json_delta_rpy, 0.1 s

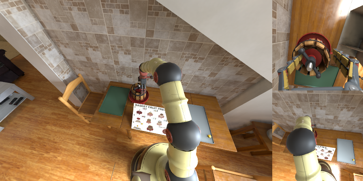R 689 194 966, -1 0 -100, -99 -16 1, 114. Base. Camera 55 202 1748, 61 5 -79, 9 -100 0

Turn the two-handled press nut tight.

{"arm": {"position": {"x": -0.1, "y": -0.3, "z": 0.1}}}
